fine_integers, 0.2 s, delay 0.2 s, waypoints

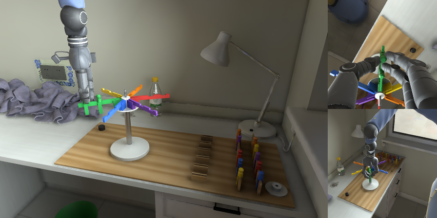R 616 -149 262, 4 3 -100, 87 50 5, 2, tips 0 -13 176, 15 15 178, -15 8 176. Base. Camera -56 -615 558, 88 24 -41, 25 -97 -1
61618,-14854,26223,15674,27027,686,238,0,-1323,17629,1517,1498,17843,-1517,832,17553,0,0,0

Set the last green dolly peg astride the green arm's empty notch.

61633,-14830,25949,15498,27149,693,0,0,-705,17400,1517,447,17442,-1517,879,17553,-5,7,1
